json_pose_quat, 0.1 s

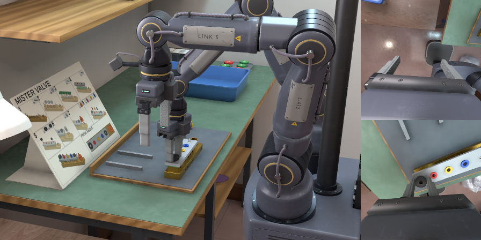R 418 -42 887, 0 0 -100, -30 -95 0, 30. L 327 362 1134, 0 0 -100, 0 -100 0, 110. Base. Camera -96 1501 1630, 29 -89 -36, -95 -31 2
{"right": {"position": [0.418, -0.042, 0.887], "rotation": [0.001, -0.989, 0.151, -0.001], "gripper": 0.030}, "left": {"position": [0.327, 0.362, 1.134], "rotation": [0.000, 1.000, 0.000, -0.001], "gripper": 0.110}, "base": [0.000, 0.000, 0.000]}

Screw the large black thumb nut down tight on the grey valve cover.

{"right": {"position": [0.417, -0.042, 0.886], "rotation": [0.000, -0.909, 0.417, -0.001], "gripper": 0.026}, "left": {"position": [0.327, 0.362, 1.135]}}
